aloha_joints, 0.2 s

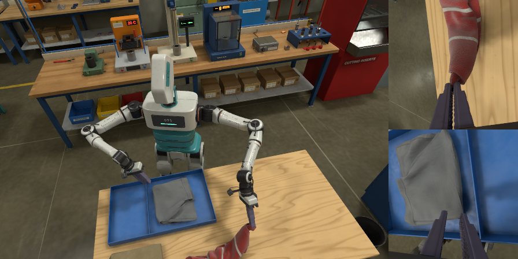R joints 81 52 -84 113 -82 70 -123, 414 -112 139, -2 42 -91, 2 -91 -42, 24. L joints 108 65 -119 84 70 -52 -37, 621 514 170, 54 24 -80, -74 -32 -59, 4. Torso joints 399. Base. Camera 1172 339 1386, -70 -12 -70, -13 99 -4
[1.878, 1.135, -2.082, 1.465, 1.225, -0.904, -0.654, 0.03, 1.407, 0.901, -1.469, 1.967, -1.436, 1.223, -2.149, 0.19, 0.399, 0.000, 0.000, 0.000]

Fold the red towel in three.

[1.946, 1.227, -2.062, 1.566, 1.169, -0.970, -0.639, 0.04, 1.408, 0.901, -1.468, 1.968, -1.437, 1.224, -2.147, 0.19, 0.399, 0.000, 0.000, 0.000]
